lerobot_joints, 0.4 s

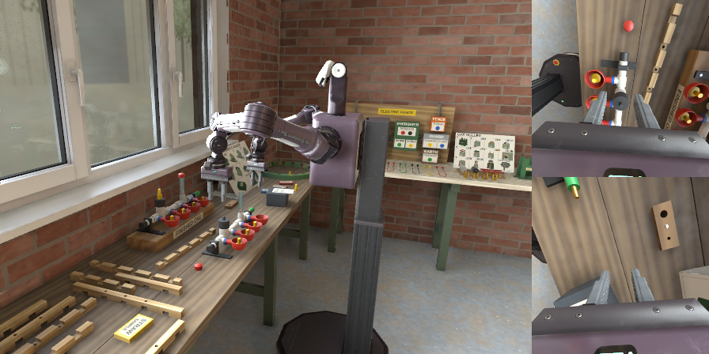R joints 107 59 -123 94 -63 18 -132, 495 -308 121, 0 22 -97, 98 -21 -5, 34. L joints 129 55 -126 112 -79 18 51, 448 280 238, 1 0 -100, 100 -2 1, 42. Torso joints 733. Base. Camera -128 1502 692, 29 -92 -27, -95 -30 2
{"right_j1.pos": 106.8, "right_j2.pos": 59.1, "right_j3.pos": -123.4, "right_j4.pos": 93.8, "right_j5.pos": -62.8, "right_j6.pos": 17.8, "right_j7.pos": -132.3, "right_grip.pos": 31, "left_j1.pos": 129.3, "left_j2.pos": 55.2, "left_j3.pos": -126.3, "left_j4.pos": 112.0, "left_j5.pos": -79.3, "left_j6.pos": 18.1, "left_j7.pos": 50.6, "left_grip.pos": 38, "t1.pos": 733.1, "forward.pos": 0.0, "left.pos": 0.0, "turn_left.pos": 0.0}

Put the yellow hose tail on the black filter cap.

{"right_j1.pos": 108.1, "right_j2.pos": 55.3, "right_j3.pos": -126.1, "right_j4.pos": 87.1, "right_j5.pos": -69.5, "right_j6.pos": 11.3, "right_j7.pos": -133.7, "right_grip.pos": 31, "left_j1.pos": 129.2, "left_j2.pos": 37.5, "left_j3.pos": -120.8, "left_j4.pos": 116.2, "left_j5.pos": -71.9, "left_j6.pos": 24.5, "left_j7.pos": 73.3, "left_grip.pos": 38, "t1.pos": 733.9, "forward.pos": 0.0, "left.pos": 0.2, "turn_left.pos": 0.0}
